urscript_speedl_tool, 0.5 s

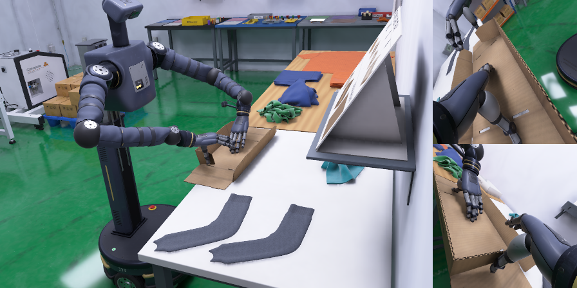R -41 707 1418, 45 88 14, 84 -48 26, 96, tips 15 -12 123, 21 104 125, 4 106 125, -13 107 121, -28 104 103. L 45 781 1636, 6 100 2, 41 -4 91, 96, tips 16 37 105, 14 -137 97, 1 -149 102, -16 -139 104, -39 -123 85. Base. Camera 1575, -3 42 91, 100 8 0

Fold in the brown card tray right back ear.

speedl(in_tool([-0.088, 0.009, 0.002, 0.00, 0.00, 0.00]), a=5) # right
rq_move(1) # right
set_thumb([0.000, 0.000, 0.000]) # right
set_index([0.000, 0.000, 0.000]) # right
set_middle([0.000, 0.000, 0.000]) # right
set_ring([0.000, 0.000, 0.000]) # right
set_little([0.000, 0.000, 0.000]) # right
speedl(in_tool([0.000, 0.000, 0.000, 0.00, 0.00, 0.00]), a=5) # left
rq_move(0) # left
set_thumb([0.000, 0.000, 0.000]) # left
set_index([0.000, 0.000, 0.000]) # left
set_middle([0.000, 0.000, 0.000]) # left
set_ring([-0.004, 0.000, 0.000]) # left
set_little([0.000, 0.000, 0.000]) # left
set_base([0.000, 0.000, 0.000])
